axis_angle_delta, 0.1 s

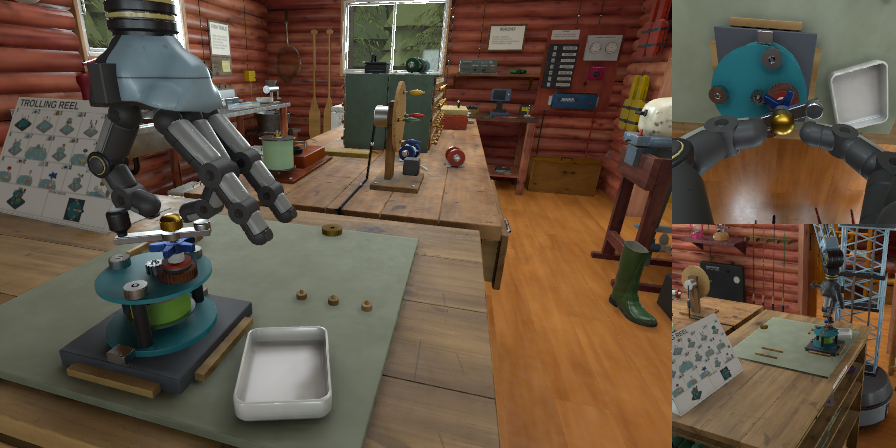R 816 22 1076, 1 -1 -100, -100 4 -1, 28, tips 0 -27 158, 30 119 162, 0 24 160, -30 119 161. Camera 551 377 1223, 21 -91 -35, -97 -23 1

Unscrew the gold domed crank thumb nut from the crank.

position: 0.0 0.1 -0.1; rotation: 0.00 0.00 -1.00 8.0; gripper: 2.8; thumb: 0.0 0.0 0.0; index: 0.0 0.4 -0.3; middle: 0.0 0.0 0.0; ring: 0.0 0.5 -0.4
